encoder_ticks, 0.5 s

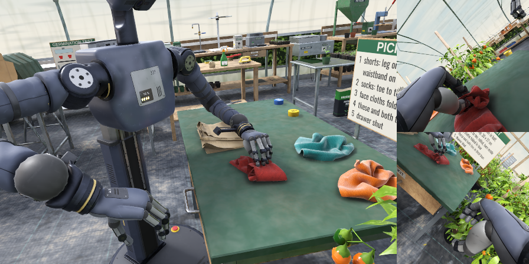R joints 32 92 -45 111 123 -44 -55, 433 -351 939, 8 12 -99, 55 82 14, 48, tips 15 16 124, 21 79 126, 4 78 125, -13 79 122, -28 81 109. L joints -8 44 -23 122 43 -12 -8, 460 124 870, 53 -44 -73, -56 46 -69, 4, tips 14 -35 125, 22 -53 126, 4 -54 126, -13 -48 122, -27 -49 110. Torso joints 685. Base. Camera 794 -590 1317, -58 72 -38, 79 60 -9
2409,3094,1532,3316,3448,1550,1425,48,15,16,124,21,79,126,4,78,125,-13,79,122,-28,81,109,1958,2551,1784,3439,2538,1910,1962,4,14,-35,125,22,-53,126,4,-54,126,-13,-48,122,-27,-49,110,685,0,0,2048

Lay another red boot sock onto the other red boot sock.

2408,3094,1531,3316,3448,1552,1424,48,15,16,124,21,78,126,4,78,125,-13,79,122,-27,81,109,1877,2384,1898,3462,2425,1793,1944,0,16,-54,119,20,-41,122,4,-47,123,-12,-47,121,-27,-49,110,686,0,0,2048
